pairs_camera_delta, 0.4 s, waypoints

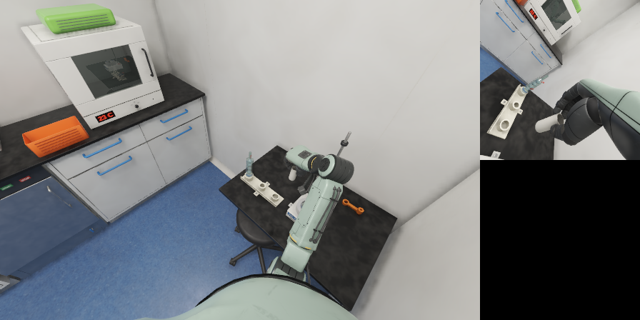R 226 36 791, 19 40 90, -52 -74 43, 21, tips 20 35 149, 31 75 150, 9 76 150, -13 51 70. Base. Camera 883, 0 -69 -72

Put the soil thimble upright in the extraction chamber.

position x=+41 y=-39 z=-83 rotation rx=-1.0 ry=-0.3 rz=+0.8 grip=-14 thumb thumb_x=+0 thumb_y=+3 thumb_z=-1 index index_x=-1 index_y=-2 index_z=-1 middle middle_x=+0 middle_y=-1 middle_z=-1 ring ring_x=+0 ring_y=-1 ring_z=+5 | base forward=+0 left=+0 turn_left=+0.0
